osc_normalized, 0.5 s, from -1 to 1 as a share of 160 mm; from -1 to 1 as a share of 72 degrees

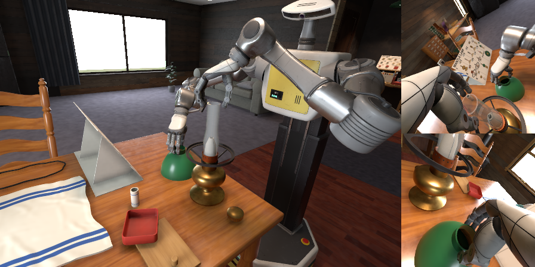R 544 -220 873, 0 0 -100, 80 61 0, 54, tips 13 16 134, 25 87 135, 6 87 135, -11 80 131. L 543 -9 1133, 0 0 -100, -66 75 0, 52, tips 13 -17 134, 25 -85 135, 6 -86 135, -11 -85 131. Base. Camera 1005 504 1317, -57 -72 -40, -79 61 5

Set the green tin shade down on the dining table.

[-0.001, 0.003, 0.005, 0.000, 0.000, 0.000, -0.28, -0.011, -0.043, 0.000, 0.001, 0.040, 0.001, 0.000, 0.037, 0.000, 0.000, 0.066, 0.000, 0.003, 0.001, -0.085, 0.000, 0.000, 0.000, 0.40, 0.015, -0.066, 0.000, 0.000, 0.072, 0.000, 0.000, 0.076, 0.001, 0.000, 0.074, 0.000, 0.000, 0.000, 0.000]
